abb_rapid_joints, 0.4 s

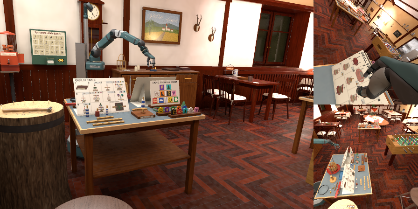R joints 41 45 65 32 -2, 620 -462 1119, -1 -2 -100, 78 -63 0, 19, tips 15 23 124, 15 71 125, 6 43 74. Torso joints 724. Base. Camera 248 -2716 1311, 19 95 -25, 98 -18 5
MoveAbsJ [40.6,45.5,65.2,32.3,-2.0], vmax, fine, tool0;
g_MoveTo 19.0;
Set_thumb [14.5,23.1,124.4];
Set_index [15.1,70.8,125.4];
Set_middle [6.2,43.4,74.3];
Set_torso [723.9];
Set_base [0.0,0.0,0.0];

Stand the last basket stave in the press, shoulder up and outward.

MoveAbsJ [40.7,45.5,65.2,32.3,-2.0], vmax, fine, tool0;
g_MoveTo 19.2;
Set_thumb [14.6,22.8,124.4];
Set_index [15.0,71.0,125.3];
Set_middle [6.0,43.9,74.2];
Set_base [97.5,-11.6,-14.0];
